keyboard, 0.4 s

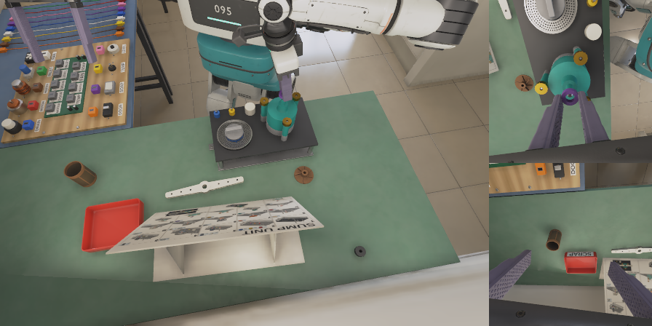R -466 448 525, -3 88 -48, 100 0 -5, 128. L 93 545 484, 18 98 3, -17 0 99, 26. Base. Camera 1572, -3 90 44, 100 3 0

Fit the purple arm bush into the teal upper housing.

L> f10 x11
